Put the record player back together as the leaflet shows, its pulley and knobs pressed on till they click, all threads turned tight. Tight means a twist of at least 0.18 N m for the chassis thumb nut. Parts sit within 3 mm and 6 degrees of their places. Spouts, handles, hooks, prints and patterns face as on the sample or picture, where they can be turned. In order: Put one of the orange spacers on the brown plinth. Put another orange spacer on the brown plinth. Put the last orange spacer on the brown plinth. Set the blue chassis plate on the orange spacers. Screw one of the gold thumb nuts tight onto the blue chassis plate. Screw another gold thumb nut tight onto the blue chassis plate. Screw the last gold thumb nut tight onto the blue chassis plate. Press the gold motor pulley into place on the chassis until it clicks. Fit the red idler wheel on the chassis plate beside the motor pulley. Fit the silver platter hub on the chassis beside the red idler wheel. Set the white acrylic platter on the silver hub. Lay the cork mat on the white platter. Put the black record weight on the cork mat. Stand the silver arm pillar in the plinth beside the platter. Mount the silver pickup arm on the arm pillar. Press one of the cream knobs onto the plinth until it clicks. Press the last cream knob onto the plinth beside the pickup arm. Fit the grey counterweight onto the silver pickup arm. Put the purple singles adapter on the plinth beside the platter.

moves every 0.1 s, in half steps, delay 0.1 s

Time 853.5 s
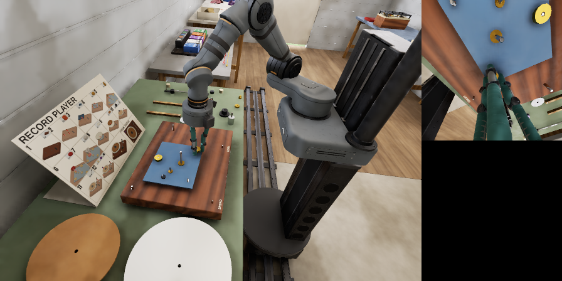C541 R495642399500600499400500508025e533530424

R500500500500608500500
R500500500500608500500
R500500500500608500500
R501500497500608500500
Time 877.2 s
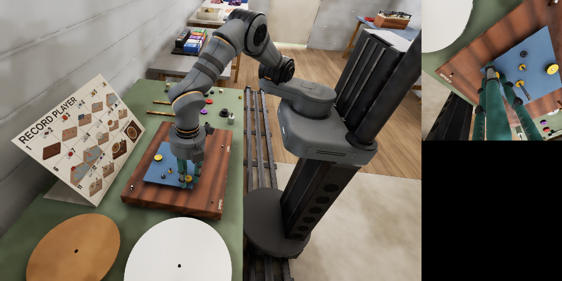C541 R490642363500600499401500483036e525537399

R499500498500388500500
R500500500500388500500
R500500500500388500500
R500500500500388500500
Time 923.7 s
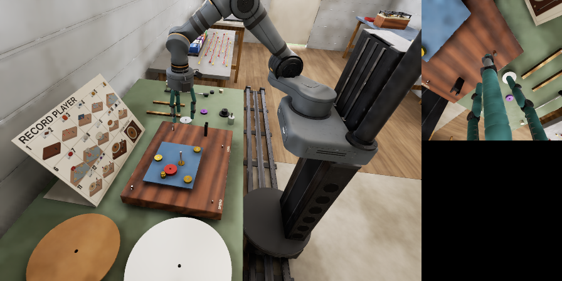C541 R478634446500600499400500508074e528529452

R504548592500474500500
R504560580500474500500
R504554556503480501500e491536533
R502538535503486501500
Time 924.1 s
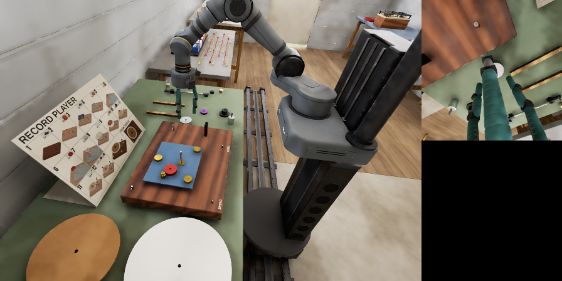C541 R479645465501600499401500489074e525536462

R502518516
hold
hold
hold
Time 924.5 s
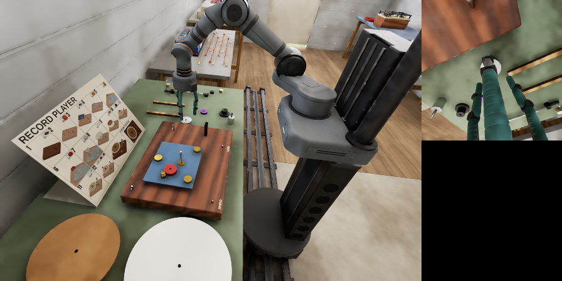C541 R479649468500600500401500484074e525537463

R500512500
R499526498
R499540498
R501546497
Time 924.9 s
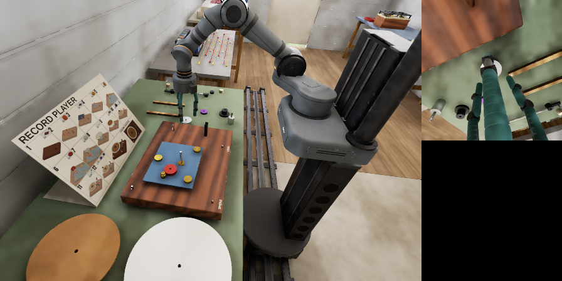C541 R479652468500600500401500484074e523540463

R502536499
R500520500500500500460
R500510500498500501460
R500504500498500501460
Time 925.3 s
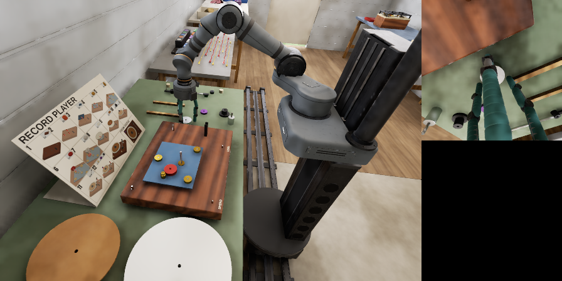C541 R479659468500600500401500484071e521544463

R501502502500500500460
R500500500500500500460
R500500500501500502490
R500500500501500502490
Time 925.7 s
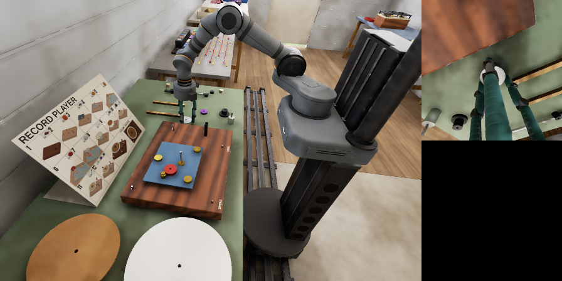C541 R479659468500600499401500484057e521544464

R500500500500500500490
hold
hold
hold
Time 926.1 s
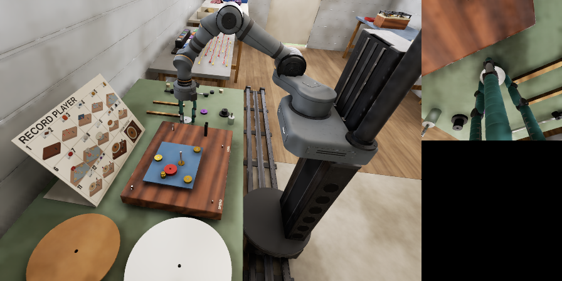C541 R479659468500600499401500484056e521544464

R500478500500496500500
R499454498500492500500
R500426483500484500500
R503412463500476500500
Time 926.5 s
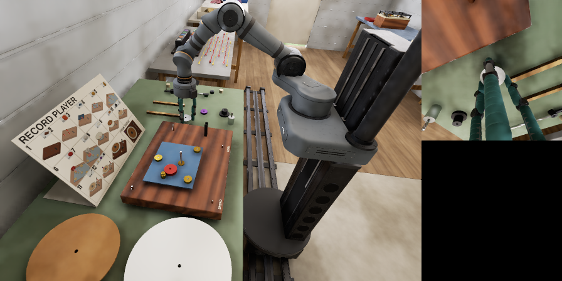C541 R479653468500600499402500480056e524538462

R504424430502470499500
R505450404502470499500
R505464392500470500500
R507466391499472498500
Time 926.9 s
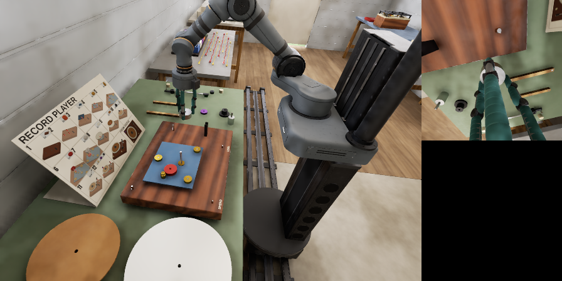C541 R480639451499600500408499460056e529529451

R507466393499472498500
R505466392499472498500e510490445
R507466391500472500500
R507466391498470501500
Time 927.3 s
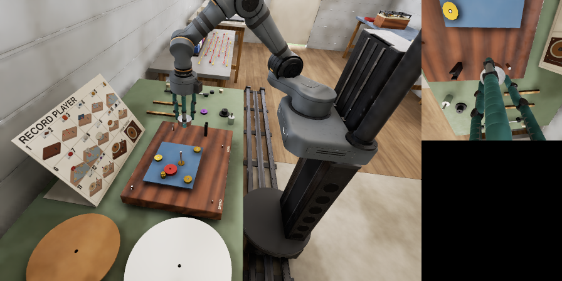C541 R482631428500600500419500441056e531526439

R505466392498470501500
R505466392499472498500
R507468391500472500500
R505472392500472500500
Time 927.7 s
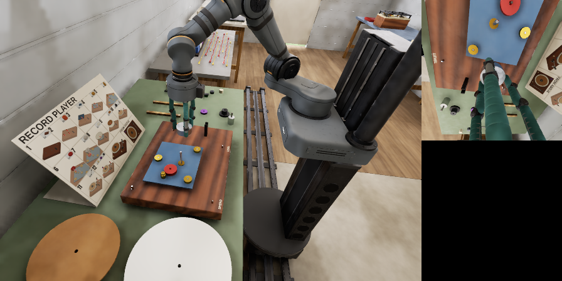C541 R483624405500600500434500425056e531524426

R506482389498472501500
R505494392498472501500
R504500413500478500500
R505500443500484500500
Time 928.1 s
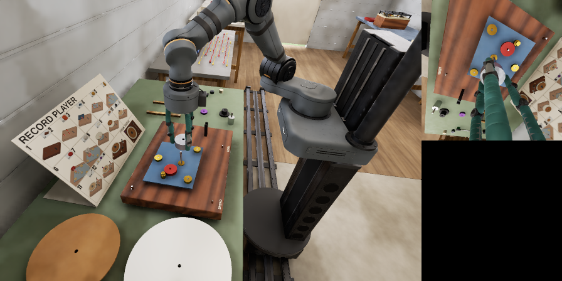C541 R484621381500600500451500413056e528526412

R502498471
R499498492
hold
R500500500
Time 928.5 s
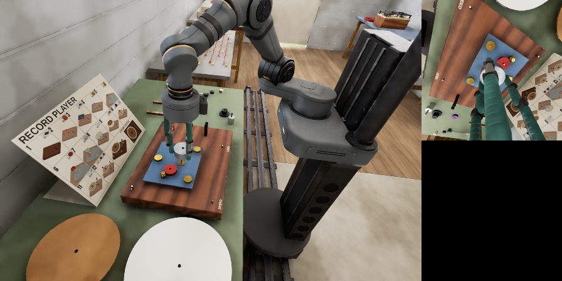C541 R485621376500600500455500411056e528526410

hold
hold
R494502519
R488508536
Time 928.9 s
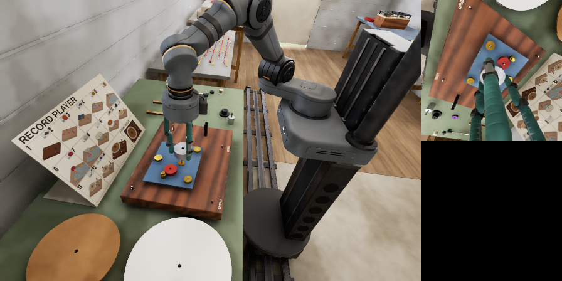C541 R484621377500600500455500411056e528526411

R486510537
R491510527
R496512512
R500512504
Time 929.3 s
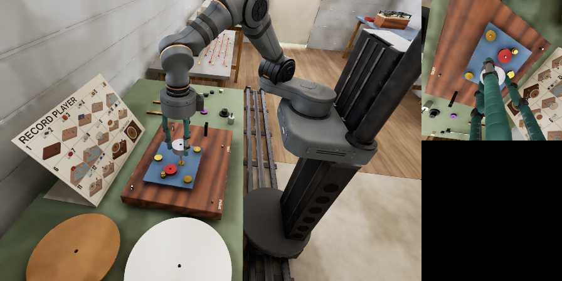C541 R482624383500600500455500411056e527527414

R501512502
R500512500
R500514500
R500512500
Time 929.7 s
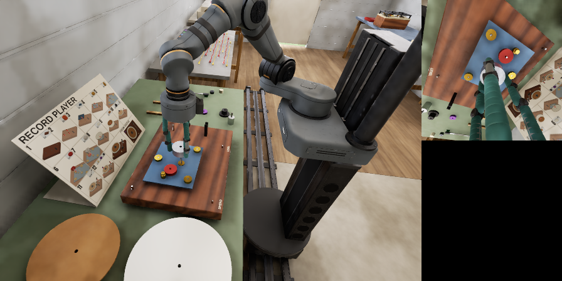C541 R482627383500600500455500411056e526528414

R500506500
hold
hold
R502510499
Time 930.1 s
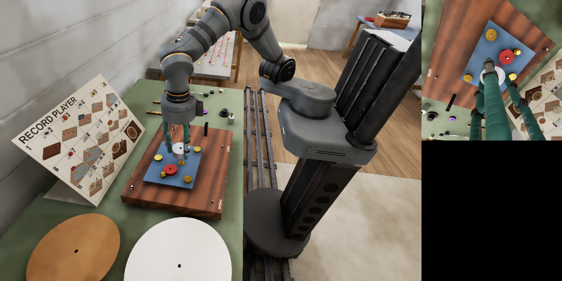C541 R482628383500600500455500411056e526528413

R502522499
R500530500e493522498
R500532500
R501532502
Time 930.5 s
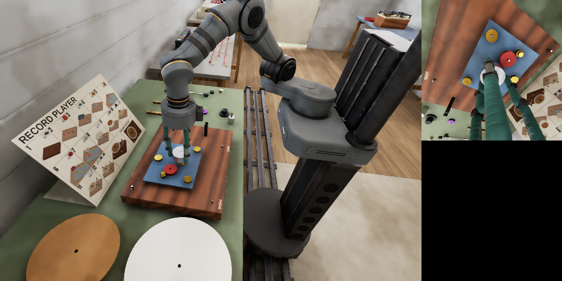C541 R482634383500600500455500411056e525532413

R500532500
R500526500
R500518500
R500508500
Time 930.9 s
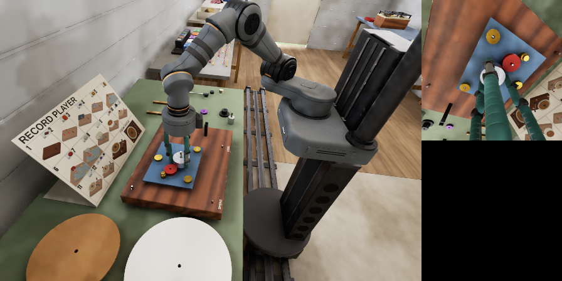C541 R482640383500600500455500411056e523535412

hold
hold
R501500502500500500512
hold
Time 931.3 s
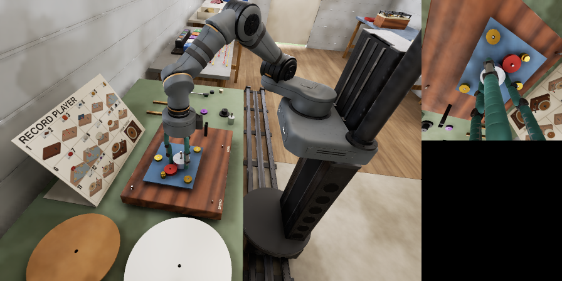C541 R482640383500600500455500411057e523535412

hold
hold
hold
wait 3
R501480497509492501500
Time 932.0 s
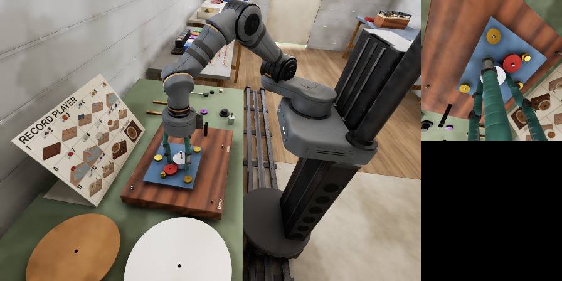C541 R482640383500600500455500411068e523535412

R504458494520486503500
R514446474533480507500
R526448454542474510468
R536468436545470513500
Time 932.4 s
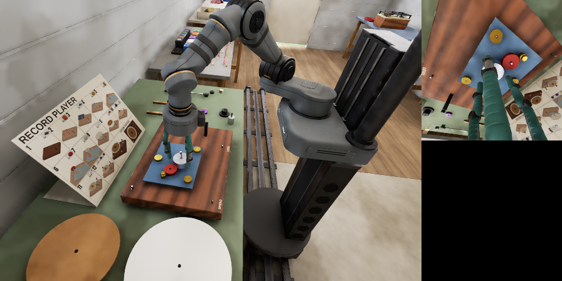C541 R484631380495599516465513407068e527531400

R541494427545470513500
R544510424545468513500
R544512422544468516500
R544512422542468516500
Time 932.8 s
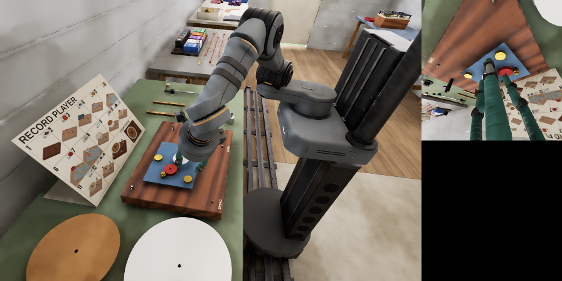C541 R493630364480587544484541410045e535538373

R544514424542468516500
R543514425540466517500
R542514423539466518500
R543512420537466518500
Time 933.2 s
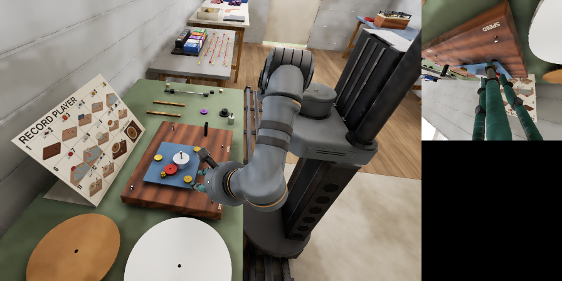C541 R502633348457567561497566425036e548551347

R543512420537464518500
R543512420536462517500e583580418
R543512420536462517500e586578426
R543514420534462517500e586576434
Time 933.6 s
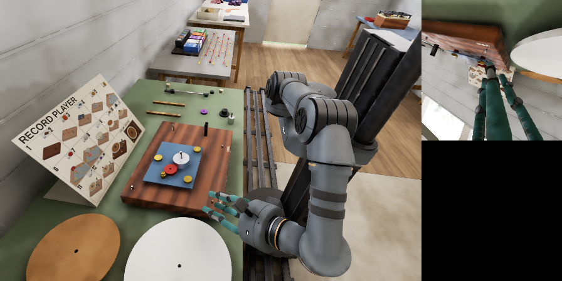C541 R510635333436546562504582443036e561563332

R544514416534460517500
R545514415533458515500
R544514418531458514500
R544516418531458514500
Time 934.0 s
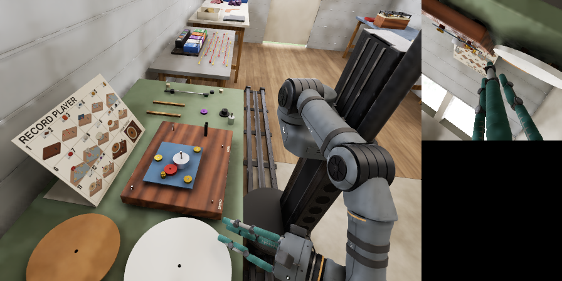C541 R521639313414519547506596471036e583582317

R540524419531456514500
R533546434530456512500
R522566456527460509500
R509566478517476505500
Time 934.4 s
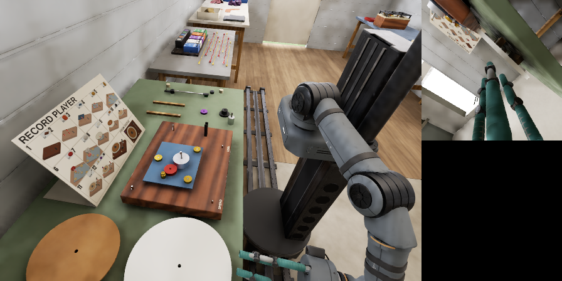C541 R529646298402502521501600495036e596598316

R502554493
R499530498
R500510500499498498500
hold
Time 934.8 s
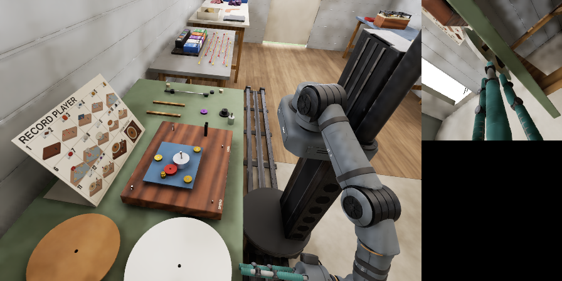C541 R530655296401499514499600500036e597606318

R500500500
R497502499
R485506501
R472510504
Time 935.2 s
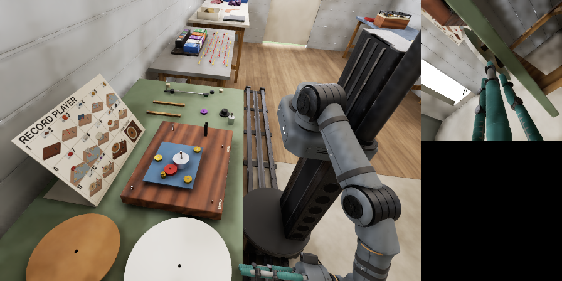C541 R529655296401500513500600500036e597606318

R455510506
R445506507e456508508
R441502507
R443500506
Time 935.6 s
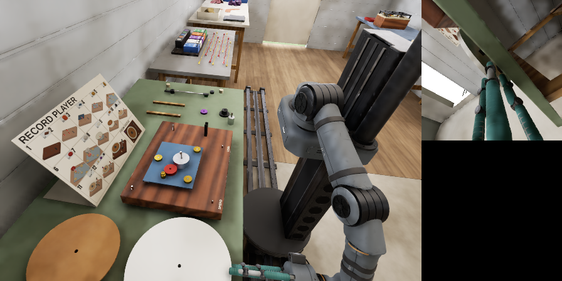C541 R521657297401500514500600500036e591607319

R453500505
R463500505500500500464
R480500503
R492498503
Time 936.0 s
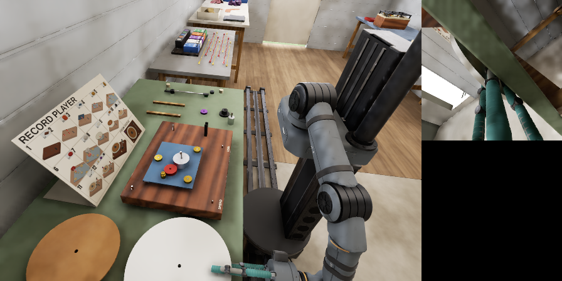C541 R510657299401500514500600500034e582607320

hold
hold
hold
hold
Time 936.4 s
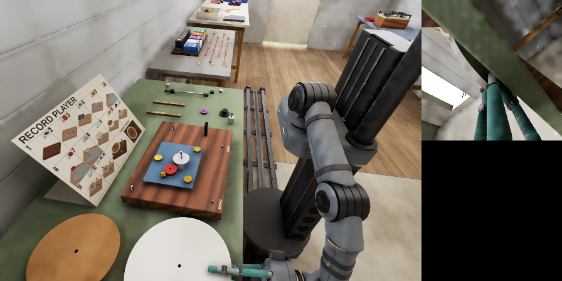C541 R510657299401500513500600499021e582606320

hold
R502480499
R501458502
R500426517501506502500
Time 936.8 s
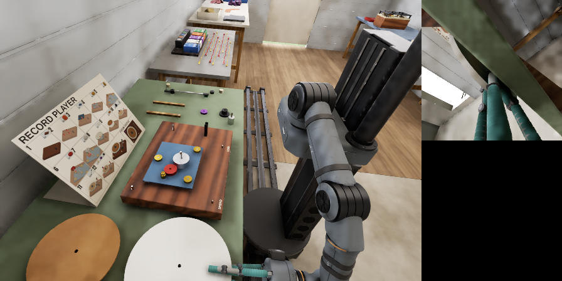C541 R510655299401502513502600500020e582600319

R496408542500514506500
R493414569501518508500
R490430589502518510500
R488440600502518510500e477452519
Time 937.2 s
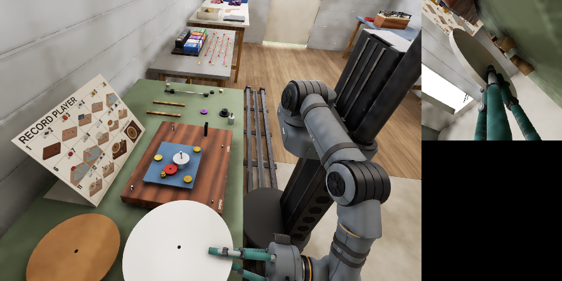C541 R509639309402503521503600500020e579581320

R491442602501518508500
R491444602501520508500
R491446602503520508500
R491450602503520509500
